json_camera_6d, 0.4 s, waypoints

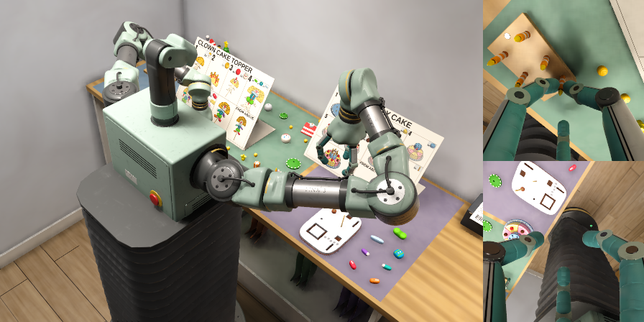R 257 2 1252, -4 73 69, -66 50 -56, 53, tips 0 -35 147, 30 17 147, -30 18 146. L -156 -92 1836, -4 72 69, 77 -42 49, 42, tips 0 8 146, 11 -8 148, -56 -33 147. Base. Camera 2018, 4 -73 -68
{"right": {"position": [0.257, 0.002, 1.252], "rotation": [0.751, 0.476, -0.458, -0.659, 0.497, -0.564], "gripper": 0.053, "thumb": [0.000, -0.035, 0.147], "index": [0.030, 0.017, 0.147], "middle": [-0.030, 0.018, 0.146]}, "left": {"position": [-0.156, -0.092, 1.836], "rotation": [-0.640, -0.548, 0.538, 0.767, -0.418, 0.487], "gripper": 0.042, "thumb": [0.000, 0.008, 0.146], "index": [0.011, -0.008, 0.148], "middle": [-0.056, -0.033, 0.147]}, "base": [0.000, 0.000, 0.000]}

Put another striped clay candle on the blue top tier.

{"right": {"position": [0.256, 0.002, 1.252], "rotation": [0.751, 0.475, -0.459, -0.659, 0.497, -0.564], "gripper": 0.053, "thumb": [0.000, -0.035, 0.147], "index": [0.030, 0.017, 0.147], "middle": [-0.030, 0.018, 0.146]}, "left": {"position": [-0.147, -0.131, 1.791], "rotation": [-0.640, -0.548, 0.539, 0.767, -0.418, 0.487], "gripper": 0.027, "thumb": [0.000, 0.004, 0.145], "index": [0.008, -0.004, 0.147], "middle": [-0.056, -0.032, 0.147]}, "base": [0.000, 0.000, 0.000]}
